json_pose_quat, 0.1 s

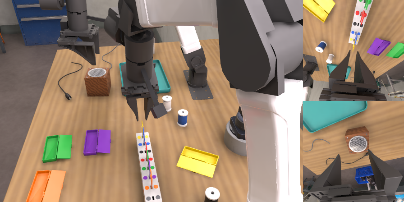R 398 -295 922, 7 -2 -100, 4 100 -2, 75. L 261 -2 902, 3 -21 -98, 99 11 1, 17. Camera 263 482 1285, -4 -82 -58, -100 6 -1
{"right": {"position": [0.398, -0.295, 0.922], "rotation": [0.036, 0.019, 0.999, -0.010], "gripper": 0.075}, "left": {"position": [0.261, -0.002, 0.902], "rotation": [0.083, 0.663, 0.741, -0.066], "gripper": 0.017}}

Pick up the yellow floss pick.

{"left": {"position": [0.259, -0.003, 0.890], "rotation": [0.085, 0.669, 0.734, -0.075]}}
